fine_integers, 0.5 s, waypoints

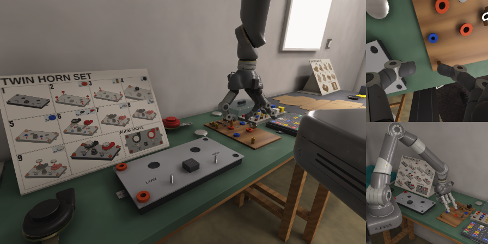R 509 101 94, 0 0 -100, 16 -99 0, 36, tips 0 -31 158, 30 124 157, 0 28 160, -30 122 160. Camera -110 383 327, 93 -10 -36, -11 -99 0
50944,10100,9441,-31291,-2467,42,3598,0,-3108,15777,3034,12449,15698,0,2819,15987,-3034,12183,15957

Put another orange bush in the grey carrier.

56862,3491,8149,-29641,10397,-36,3589,0,-3038,15787,3034,12395,15768,0,2802,15973,-3034,12528,15613
